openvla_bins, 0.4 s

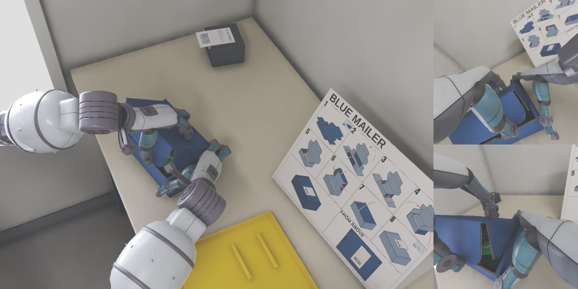R -83 64 1356, -53 9 84, 67 -57 48, 119, tips 22 -45 130, 30 160 131, 6 160 131. L -125 2 1301, 12 56 82, -77 57 -28, 98, tips 21 2 153, 30 -116 155, 6 -116 154. Base. Camera 1141, 0 -63 -77

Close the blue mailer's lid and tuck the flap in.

128 128 128 128 128 128 255 128 128 128 128 128 128 128 128 128 133 128 135 126 127 129 202 129 126 129 128 128 128 128 127 128 128 128 128
